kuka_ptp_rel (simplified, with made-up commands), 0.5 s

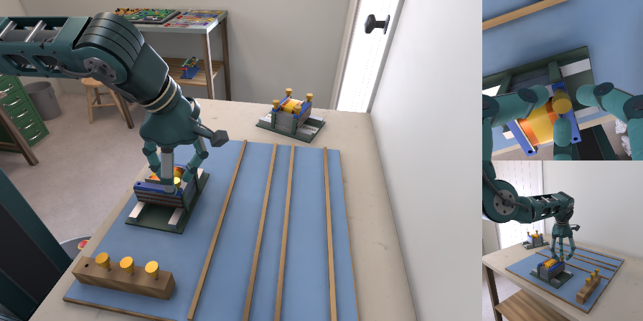R joints -2 23 68 23 -69 132, 534 40 104, -10 -11 -99, -69 -71 15, 31, tips 0 -24 152, 21 12 152, -20 12 152. Torso joints 837. Base. Camera 757 -287 455, -21 74 -64, 97 25 -3

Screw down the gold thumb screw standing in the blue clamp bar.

PTP_REL {A1 0.72, A2 8.73, A3 -15.28, A4 3.33, A5 -26.82, A6 -59.93}
GRIP(16.5)
SET_thumb({thumb_x 0.0, thumb_y 8.3, thumb_z -3.5})
SET_index({index_x -11.0, index_y -6.3, index_z -4.6})
SET_middle({middle_x 11.1, middle_y -6.6, middle_z -4.5})
